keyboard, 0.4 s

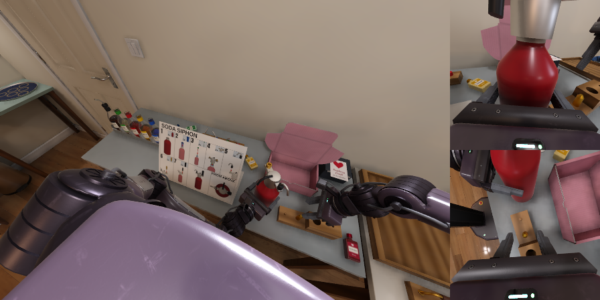R 311 581 173, -29 94 17, 52 1 85, 50. L 179 617 260, 72 17 67, 68 0 -73, 93. Base. Camera 725, 0 79 62, 100 0 0

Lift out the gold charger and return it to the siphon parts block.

R> d4 f22 s4 q1 L> x10
